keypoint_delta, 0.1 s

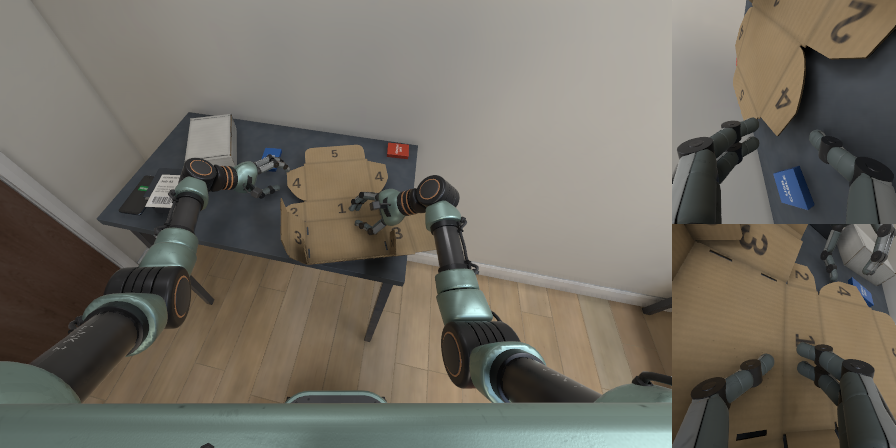R 60 638 474, -68 68 27, -16 -50 85, 24, tips 0 -19 144, 12 22 147, -12 22 147. L -165 616 595, 67 53 52, -42 85 -32, 55, tips 0 37 145, 12 -35 147, -12 -35 147. Base. Head 0 55. Camera 1445, 0 82 57, 100 0 0

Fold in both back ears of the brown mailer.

R500507495501501506500490514t500494503i500501500m500500500 L501500501497505498501497501t500500500i500499500m500499500 B500500500 E500500
